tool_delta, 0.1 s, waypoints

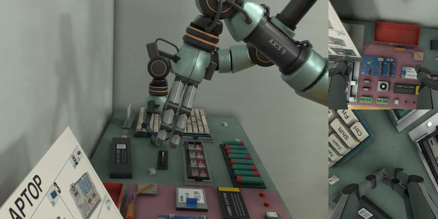R -5 433 1258, 0 100 0, 85 0 -53, 3, tips 0 -11 146, 12 12 147, -12 5 145. L 15 218 716, -31 95 -1, -3 0 100, 126, tips 0 75 145, 12 -74 147, -12 -74 147. Base. Camera 1255, 1 26 97, 100 -5 0

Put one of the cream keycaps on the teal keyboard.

R509499470500500500497t500506498i500494498m500500499 L500500499500499500500 B500500500
